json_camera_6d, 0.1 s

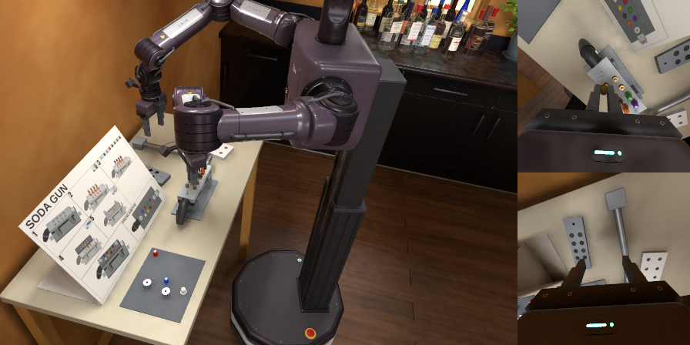R -371 -160 1347, -9 75 65, 40 -57 71, 68. L -209 20 1195, -9 75 65, -52 -59 61, 12. Base. Camera 1812, 9 -75 -66
{"right": {"position": [-0.371, -0.160, 1.347], "rotation": [-0.911, -0.326, 0.253, 0.403, -0.575, 0.712], "gripper": 0.068}, "left": {"position": [-0.209, 0.020, 1.195], "rotation": [-0.847, 0.288, -0.447, -0.524, -0.594, 0.610], "gripper": 0.012}, "base": [0.000, 0.000, 0.000]}

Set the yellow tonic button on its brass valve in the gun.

{"right": {"position": [-0.371, -0.161, 1.347], "rotation": [-0.911, -0.327, 0.252, 0.404, -0.575, 0.712], "gripper": 0.068}, "left": {"position": [-0.202, 0.004, 1.220], "rotation": [-0.847, 0.289, -0.447, -0.524, -0.597, 0.607], "gripper": 0.000}, "base": [0.000, 0.000, 0.000]}
